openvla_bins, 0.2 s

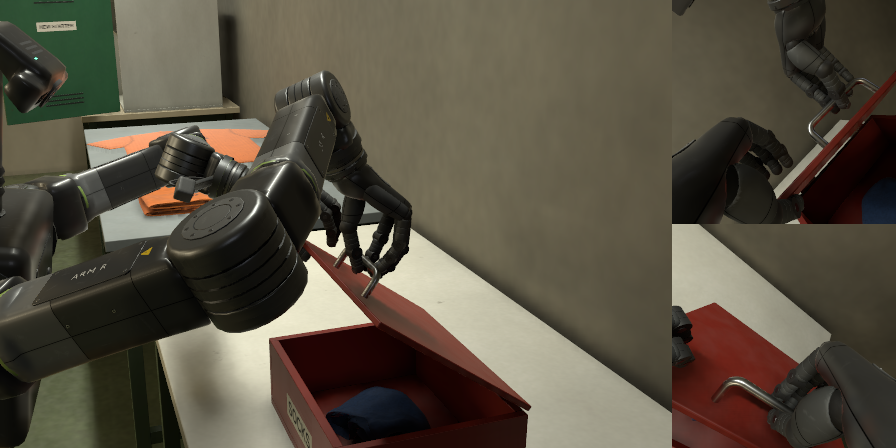R 41 51 1025, -13 96 25, 94 4 34, 0, tips 16 35 124, 22 49 125, 4 50 124, -13 51 122, -28 49 109. L -28 29 1131, 52 83 19, -84 47 26, 30, tips 15 -25 124, 21 -69 125, 4 -70 125, -13 -70 122, -28 -73 109. Base. Camera 620, -1 -95 -30

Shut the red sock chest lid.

128 129 128 128 128 128 0 128 128 128 128 128 128 128 128 128 128 128 128 128 128 128 118 121 137 128 128 127 78 128 128 128 128 128 128 128 128 128 128 128 128 128 128 128 128 128 128
